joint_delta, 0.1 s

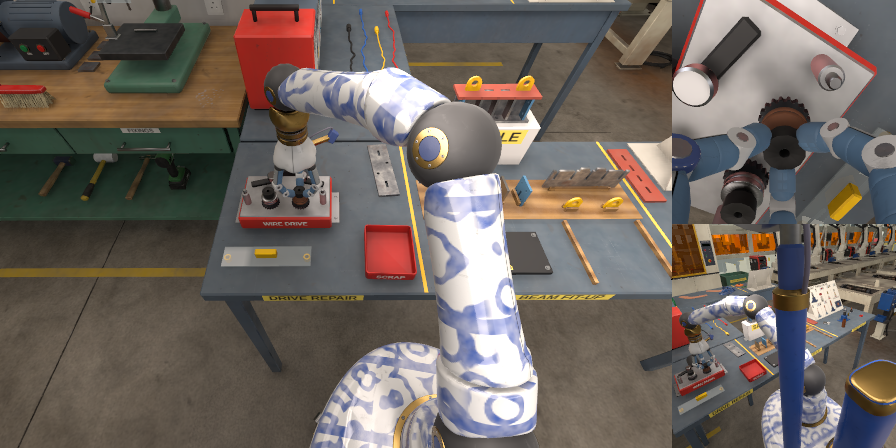R joints -14 46 40 73 -29 72 -136, 506 332 957, 0 0 -100, -98 -18 0, 20, tips 0 -18 145, 15 9 145, -17 8 145. Torso joints 506. Base. Camera 13 163 1521, 58 10 -81, 17 -99 0

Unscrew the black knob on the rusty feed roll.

R526518556501455515247485t500517491i477489485m524486484 B500500500
